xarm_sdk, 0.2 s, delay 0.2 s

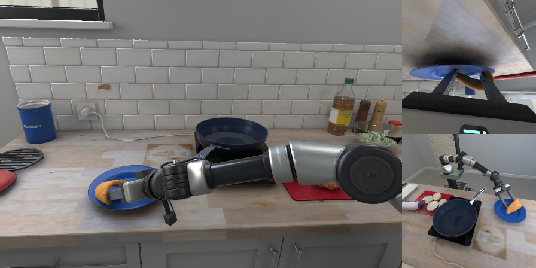R 478 784 30, 60 61 -52, -62 77 19, 72. Camera -166 616 487, 92 -8 -39, -8 -100 2
arm.set_servo_cartesian([477.6, 784.3, 29.8, 160.3, 56.6, -157.8])
arm.set_gripper_position(475)

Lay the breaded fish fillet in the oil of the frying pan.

arm.set_servo_cartesian([469.4, 786.1, 3.9, 158.3, 53.1, -158.6])
arm.set_gripper_position(587)
